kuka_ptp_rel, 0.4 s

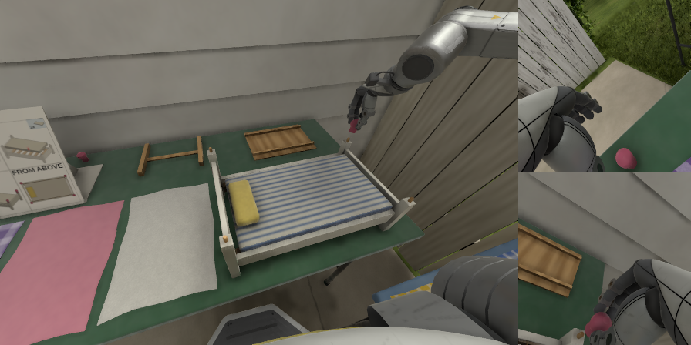R joints 111 99 -106 109 -96 57 -135, 565 -414 207, 0 0 -100, 98 -18 0, 20, tips 15 31 134, 25 67 136, 7 68 135, -11 61 132. L joints 131 126 -141 65 -112 60 -127, 320 902 92, 0 0 -100, -11 -99 0, 104, tips 7 21 127, 25 -124 128, 6 -124 129, -11 -124 125. Torso joints 567. Base. Head -12 46. Camera 131 -16 507, 68 -14 -72, -21 -98 0

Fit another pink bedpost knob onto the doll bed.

R: PTP_REL {A1 -0.73, A2 -0.19, A3 -0.35, A4 0.34, A5 -0.81, A6 -0.94, A7 0.78}
R: GRIP(5.0)
L: PTP_REL {A1 -6.25, A2 -4.33, A3 -4.54, A4 -1.79, A5 7.53, A6 -7.33, A7 2.04}
L: SET_thumb({thumb_x 0.9, thumb_y -6.3, thumb_z 3.9})
L: SET_index({index_x 0.0, index_y 13.7, index_z 5.0})
L: SET_middle({middle_x -0.1, middle_y 14.0, middle_z 4.0})
L: SET_ring({ring_x 0.1, ring_y 13.8, ring_z 4.1})
SET_torso({t1 1.4})
